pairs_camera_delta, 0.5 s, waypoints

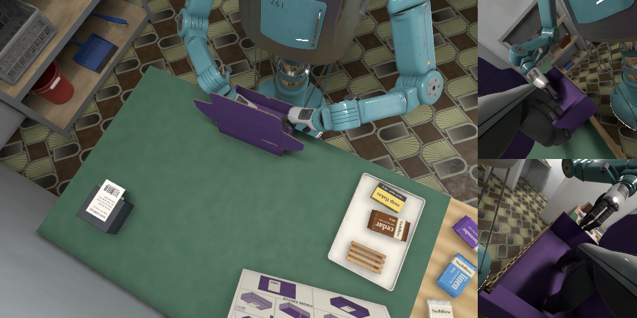R 33 -139 1073, 8 31 95, 86 45 -22, 61, tips 15 10 124, 21 86 125, 4 86 125. L 187 -100 962, 7 31 95, 90 38 -19, 29, tips 15 -24 125, 21 -68 125, 4 -69 125. Base. Camera 1847, -8 -31 -95

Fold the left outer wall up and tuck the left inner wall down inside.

R: position x=-1 y=+1 z=+14 rotation rx=+0.4 ry=+0.3 rz=-0.2 grip=+2 thumb thumb_x=+0 thumb_y=-2 thumb_z=+0 index index_x=+0 index_y=+0 index_z=+0 middle middle_x=+0 middle_y=-1 middle_z=+1 | L: position x=+7 y=+10 z=+21 rotation rx=+0.1 ry=+0.5 rz=-0.2 grip=+1 thumb thumb_x=+0 thumb_y=+0 thumb_z=+0 index index_x=+0 index_y=-1 index_z=+0 middle middle_x=+0 middle_y=+0 middle_z=+0 | base forward=+0 left=+0 turn_left=+0.0
